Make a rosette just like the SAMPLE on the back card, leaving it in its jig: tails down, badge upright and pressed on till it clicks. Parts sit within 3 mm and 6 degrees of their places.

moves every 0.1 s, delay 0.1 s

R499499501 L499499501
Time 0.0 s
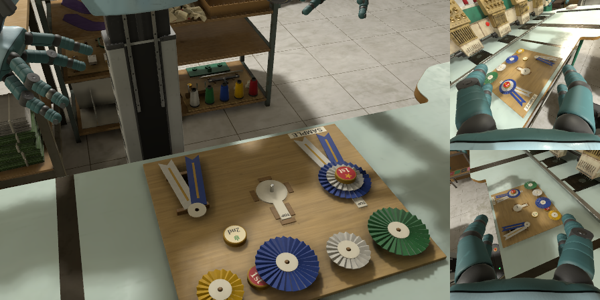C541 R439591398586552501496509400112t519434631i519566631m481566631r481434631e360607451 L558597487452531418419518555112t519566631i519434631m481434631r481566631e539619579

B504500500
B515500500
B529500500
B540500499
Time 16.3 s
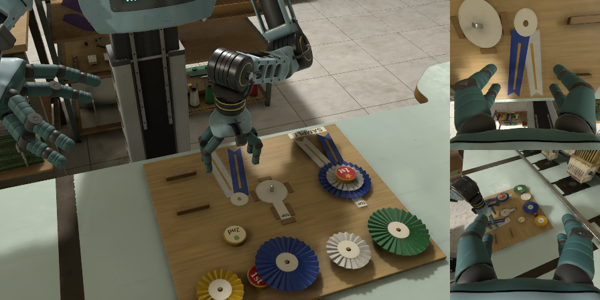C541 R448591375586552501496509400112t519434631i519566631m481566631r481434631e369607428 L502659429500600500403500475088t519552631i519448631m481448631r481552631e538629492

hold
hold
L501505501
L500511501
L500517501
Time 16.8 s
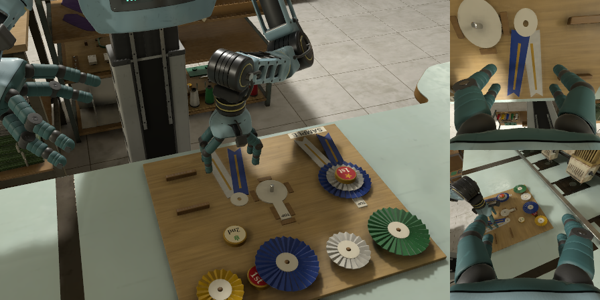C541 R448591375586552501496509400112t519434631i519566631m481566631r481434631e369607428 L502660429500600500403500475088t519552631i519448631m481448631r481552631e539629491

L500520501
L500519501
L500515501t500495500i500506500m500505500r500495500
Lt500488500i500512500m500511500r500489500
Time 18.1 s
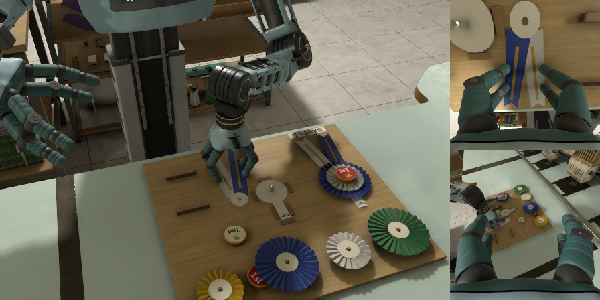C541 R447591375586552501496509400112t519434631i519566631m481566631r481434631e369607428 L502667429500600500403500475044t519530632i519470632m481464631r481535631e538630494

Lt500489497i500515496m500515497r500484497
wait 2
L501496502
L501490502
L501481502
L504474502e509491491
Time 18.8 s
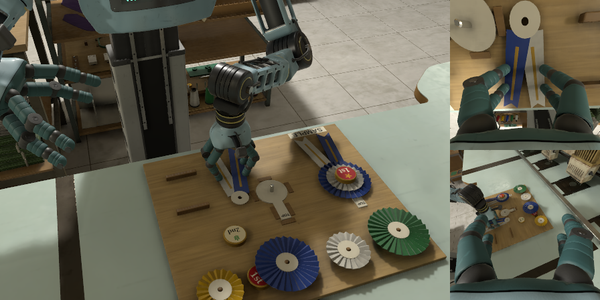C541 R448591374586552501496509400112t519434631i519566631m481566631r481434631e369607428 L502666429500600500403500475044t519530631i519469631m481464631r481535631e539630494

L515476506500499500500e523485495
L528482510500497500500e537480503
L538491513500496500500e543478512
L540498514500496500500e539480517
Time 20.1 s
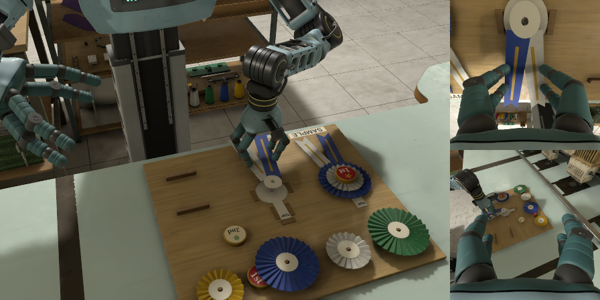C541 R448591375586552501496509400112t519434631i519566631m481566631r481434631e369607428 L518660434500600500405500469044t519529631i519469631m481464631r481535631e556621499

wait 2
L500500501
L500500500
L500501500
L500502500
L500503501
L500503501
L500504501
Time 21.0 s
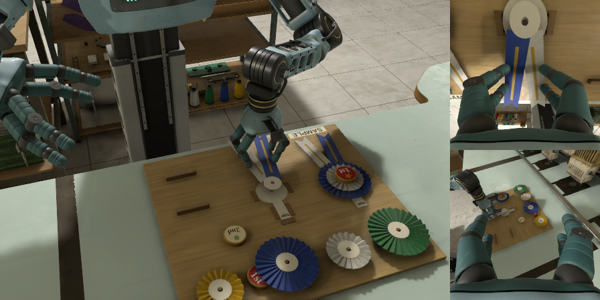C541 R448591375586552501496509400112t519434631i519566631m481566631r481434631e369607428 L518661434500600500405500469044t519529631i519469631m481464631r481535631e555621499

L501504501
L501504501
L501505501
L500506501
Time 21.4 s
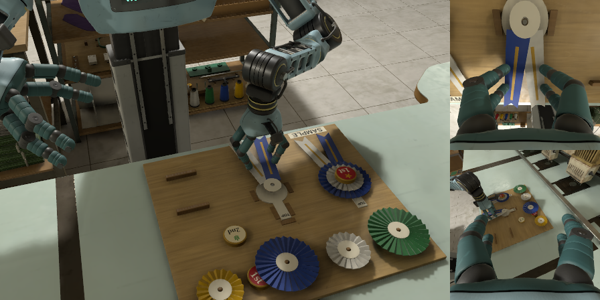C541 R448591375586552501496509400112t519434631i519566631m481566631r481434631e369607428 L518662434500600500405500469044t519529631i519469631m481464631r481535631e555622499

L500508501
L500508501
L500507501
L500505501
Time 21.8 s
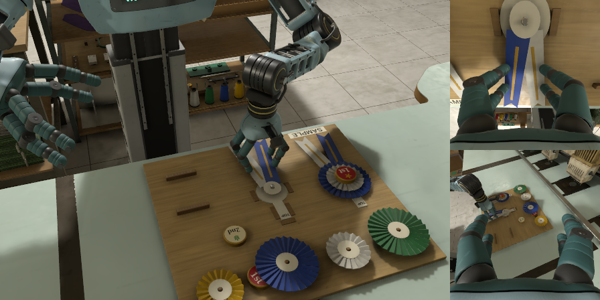C541 R448591375586552501496509400112t519434631i519566631m481566631r481434631e369607428 L518664434500600500405500469044t519529631i519469631m481464631r481535631e555622500

hold
hold
hold
hold
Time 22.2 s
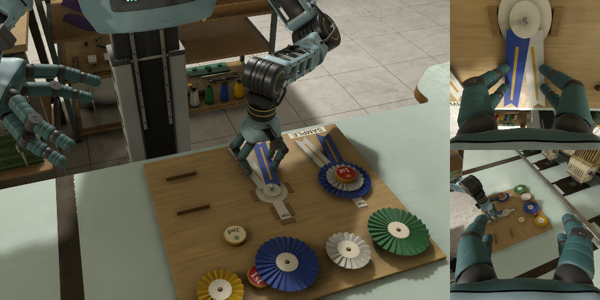C541 R448591375586552501496509400112t519434631i519566631m481566631r481434631e369607428 L518666434500600500405500469044t519530631i519469631m481464631r481535631e555623500

Lt500494499i500511498m500512499r500489499
Lt500509501i500492502m500493502r500508502
Lt500540498i500462498m500465497r500536497
Lt500555489i500444488m500449488r500547491
Lt500551483i500449484m500451482r500549482
Lt500530483i500467483m500467482r500532483
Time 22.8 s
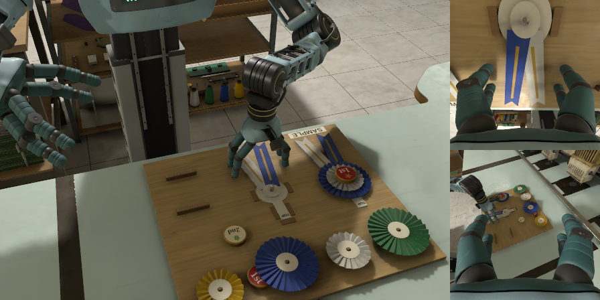C541 R448591375586552501496509400112t519434631i519566631m481566631r481434631e369607428 L518666434500600500405500469112t519572628i519432630m481430629r481568629e555623500

Lt500515488i500481486m500483487r500520486
L500500502t500507494
Li500494495
hold
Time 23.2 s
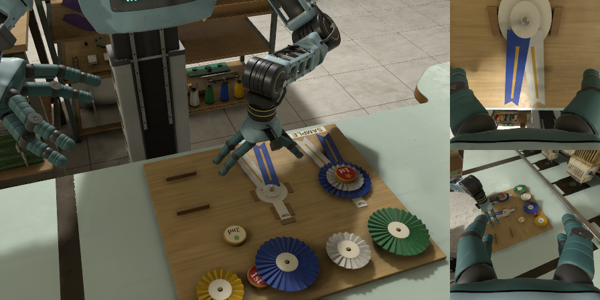C541 R448591375586552501496509400112t519434631i519566631m481566631r481434631e369607428 L518666434500600500405500469112t519591615i519409615m481408615r481593614e555623500

L500498501
L500493501
L501485498499501500500t500489507i500511507m500511506r500489507
L501476491497503500500t500487509i500513509m500513509r500487509
L502472479494505501500t500487508i500513508m500513508r500487508
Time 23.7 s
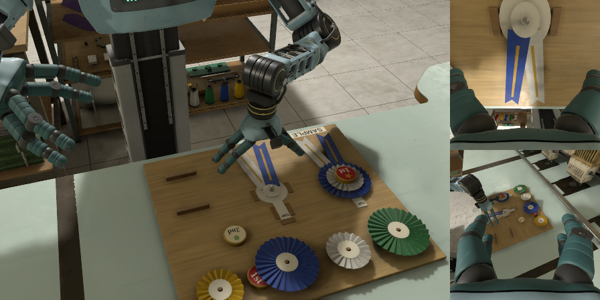C541 R448591375586552501496509400112t519434631i519566631m481566631r481434631e369607427 L518664434500600500405500469112t519592615i519408615m481410617r481593614e555622500

L504475464489509501500t500488507i500512507m500511507r500487508
L506482454485511501500t500499500i500501500m500500499r500498501
L506489450482513501500t500496502i500507503m500506503r500492504
L506493452480514501500t500496502i500504503m500503502r500495503e502493491
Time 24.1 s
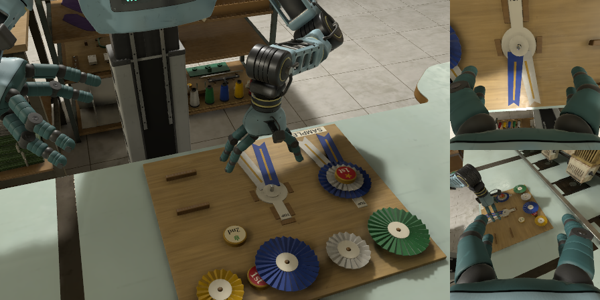C541 R448591375586552501496509400112t519434631i519566631m481566631r481434631e369607427 L519656424499600490403497477112t519577624i519422624m481424625r481578623e555620495

L505495455480514501500t500496503i500504503r500495503e503494495
L505497458479514501500i500502502
L505497459479514501500t500501500m500502501
L505498460479515501500t500496502i500508504m500509504r500493504
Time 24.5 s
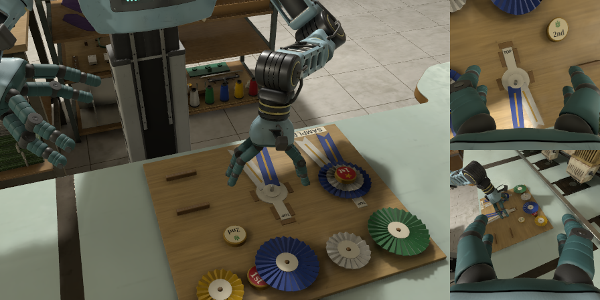C541 R448591375586552501496509400112t519434631i519566631m481566631r481434631e369607428 L521654408494595470401492494112t519574626i519425626m481426627r481574626e556618492

L506498461480514501500t500499501i500501501m500501501r500501500
L506498461480514501500t500496502i500506503m500505503r500496502
L506498458480514501500t500501500i500498499m500496498r500502499
L506498456480514501500
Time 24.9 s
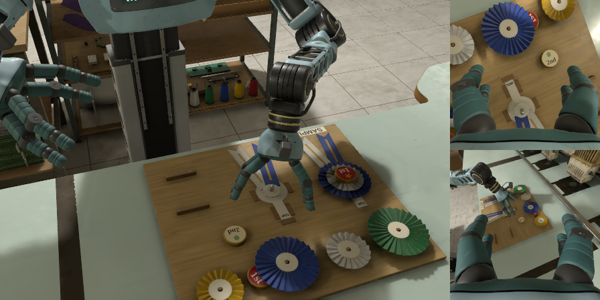C541 R448591375586552501496509400112t519434631i519566631m481566631r481434631e369607428 L523654394487587452401491512112t519572627i519429628m481430629r481572627e555618492

L507499454479514501500
L508499454480514501500
L507499456481513501500
L507499461484510501500
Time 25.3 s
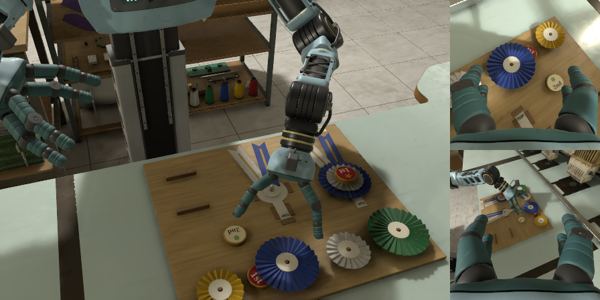C541 R448591375586552501496509400112t519434631i519566631m481566631r481434631e369607428 L524653378476574437405495530112t519573627i519428627m481427627r481572627e553618488

L505499471488507500500
L503500481492504500500
L502500490495502500500
hold
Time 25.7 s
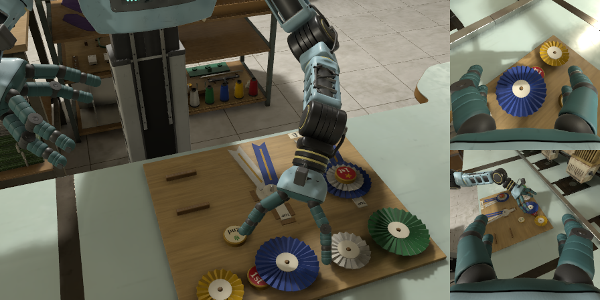C541 R448591374586552501496509400112t519434631i519566631m481566631r481434631e369607428 L526653367469564430408499539112t519573627i519427627m481427627r481573627e549616482

hold
hold
hold
L501505501500501500500
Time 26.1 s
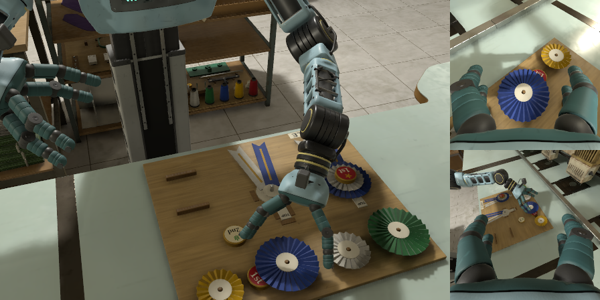C541 R448591375586552501496509400112t519434631i519566631m481566631r481434631e369607428 L526653366469563429408500540112t519573627i519427627m481427627r481573627e549616482

L501511500
L502518500
L502522500e495501497
L502520501
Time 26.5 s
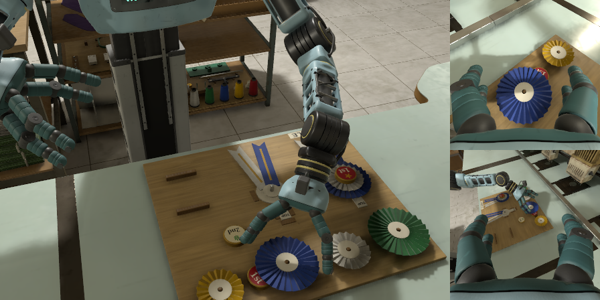C541 R448591375586552501496509400112t519434631i519566631m481566631r481434631e369607428 L526657365468563429409500541112t519573627i519427627m481427627r481573627e548617481

L501515501t500493504i500505503m500505503r500496503
Lt500487504i500511504m500511504r500490504
Lt500487503i500511504m500511504r500489504
L500501502t500496501i500510502m500510502r500489502
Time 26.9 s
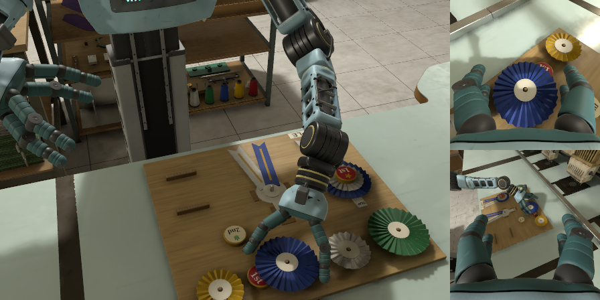C541 R448591375586552501496509400112t519434631i519566631m481566631r481434631e369607428 L527662365468563429409500541112t519565631i519433630m481433629r481568630e546617481

Lt500496500i500506501m500507501
Lt500498501i500505502m500506502r500495502
Lt500493502i500508503m500512504r500489504
Lt500492502i500513503m500517505r500484505
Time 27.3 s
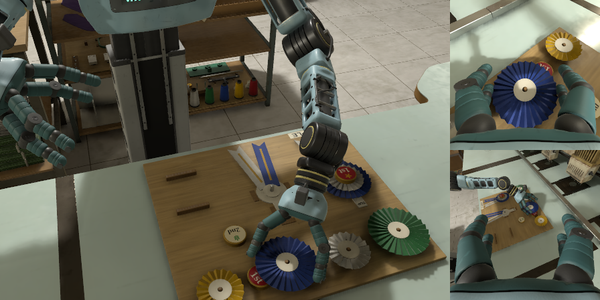C541 R448591375586552501496509400112t519434631i519566631m481566631r481434631e369607428 L527662365468563429409500541102t519559632i519441632m481437630r481563630e546617481

hold
Lt500495501
hold
hold
L500495501
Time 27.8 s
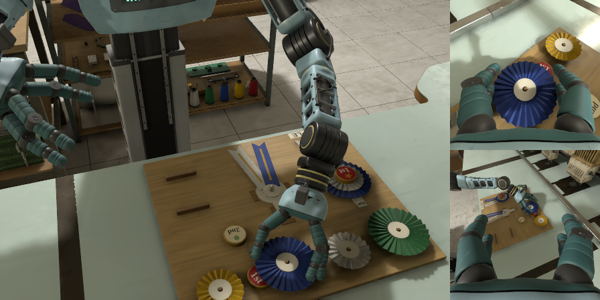C541 R448591375586552501496509400112t519434631i519566631m481566631r481434631e369607427 L527662365468563429409500541082t519551634i519453634m481438631r481563631e546617481

L500489503
L499484511
L499482523
L498486540
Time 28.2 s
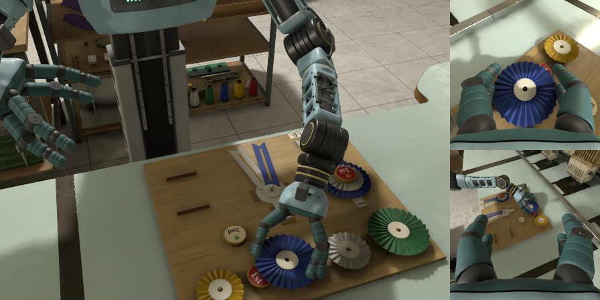C541 R448591374586552501496509400112t519434631i519566631m481566631r481434631e369607427 L527659366468563429409500541081t519551634i519453634m481438631r481563631e548617482

L498491554499500500500
L496496563
L496499567
L495500568
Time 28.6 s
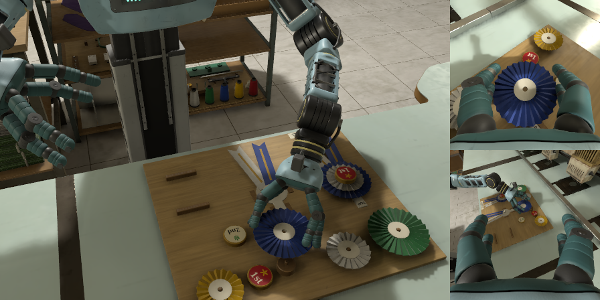C541 R448591375586552501496509400112t519434631i519566631m481566631r481434631e369607428 L526656381469562428408500540081t519551634i519453634m481438631r481563631e556620496

L495501567e522491557
L495502562
L495504554
L497506540
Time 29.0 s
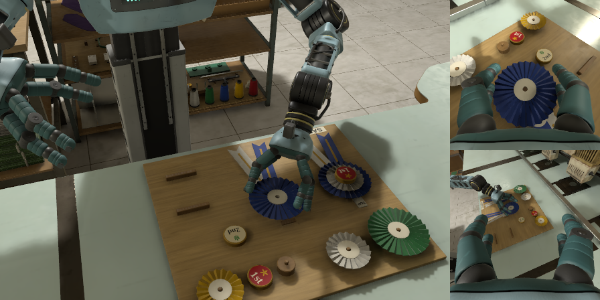C541 R448591375586552501496509400112t519434631i519566631m481566631r481434631e369607427 L525656402469562428408501540081t519551634i519453634m481438631r481563631e563619516

L498508526
L499507514
hold
hold
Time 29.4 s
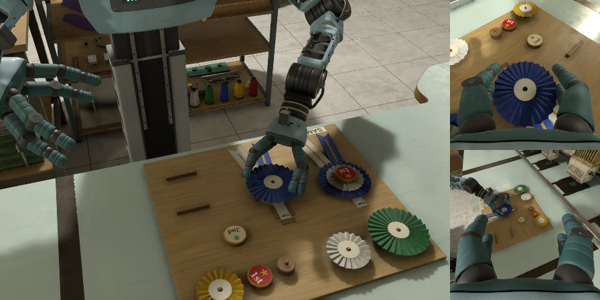C541 R448591375586552501496509400112t519434631i519566631m481566631r481434631e369607427 L524658413469562428409500540081t519551634i519453634m481438631r481563631e565616524

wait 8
L499500501
hold
hold
L499499501
hold
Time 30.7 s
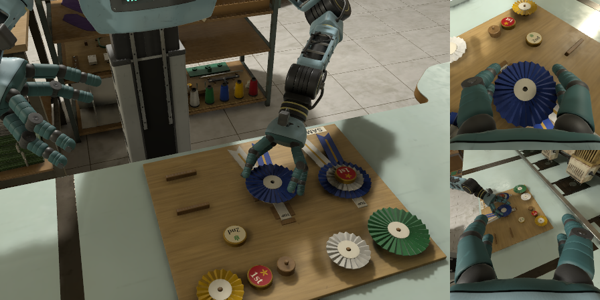C541 R448591375586552501496509400112t519434631i519566631m481566631r481434631e369607427 L524659413468562429409500541081t519551634i519453634m481438631r481563631e565616525

hold
L500500501
hold
L500501501
L500502501
L500505501
L500507501
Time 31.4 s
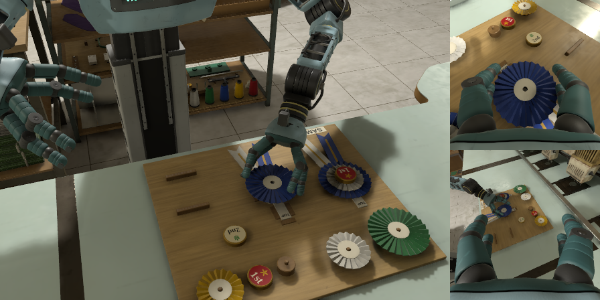C541 R448591375586552501496509400112t519434631i519566631m481566631r481434631e369607427 L524659413468562429409500541081t519551634i519453634m481438631r481563631e565616525

L500509501
L500509501
L499508501
L499507501
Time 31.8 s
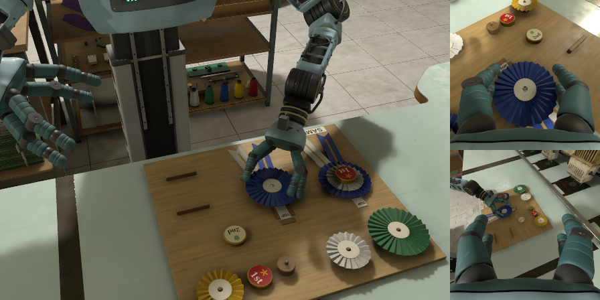C541 R448591375586552501496509400112t519434631i519566631m481566631r481434631e369607427 L524662413468562429409500541081t519551634i519453634m481438631r481563631e564617525

L500505501
hold
hold
hold
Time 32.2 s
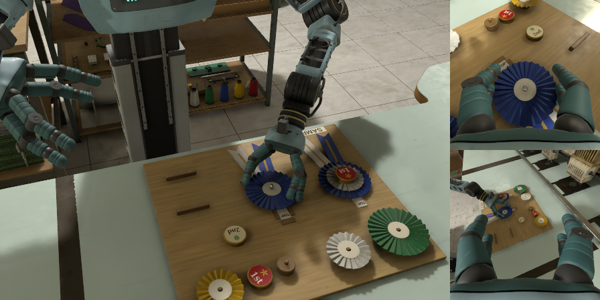C541 R448591375586552501496509400112t519434631i519566631m481566631r481434631e369607427 L524664413468562429409500541081t519551634i519453634m481438631r481563631e564618525

Lm500515503
Lt500506499i500494499m500508502r500491502
Lt500516496i500482496m500497499r500503499
Lt500522493i500474492m500489495r500510495
L499498501i500478493m500488495r500512495
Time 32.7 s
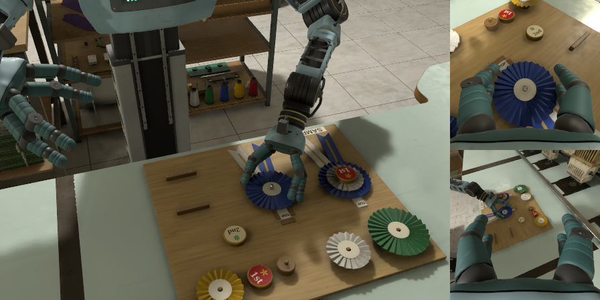C541 R448591375586552501496509400112t519434631i519566631m481566631r481434631e369607427 L524664413468562429409500541092t519556633i519448634m481437631r481563631e564618525

Lm500489496
L500499501m500495498r500505498
hold
hold
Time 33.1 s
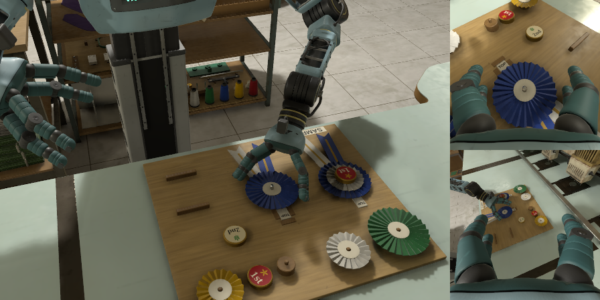C541 R448591375586552501496509400112t519434631i519566631m481566631r481434631e369607427 L524664413468562429409500541112t519573627i519427627m481426627r481574626e564618525

hold
L500494501
L500486500t500495504i500506504m500507504r500493504
L505475494t500489504i500512504m500512504r500487504
L511468486t500487504i500512504m500512504r500488504
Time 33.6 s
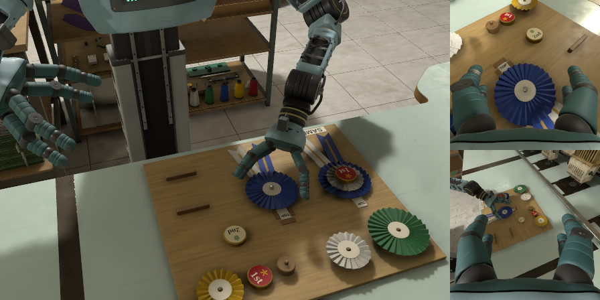C541 R448591375586552501496509400112t519434631i519566631m481566631r481434631e369607427 L524662413468562429409500541112t519572628i519429628m481428628r481572628e564617525

L522471472t500487501i500512501m500511502r500489502
L532479459t500494500i500506500m500508501r500492501
L539488450t500496500i500505500m500506501r500493501
L542494446t500497501i500505501m500506501r500494501
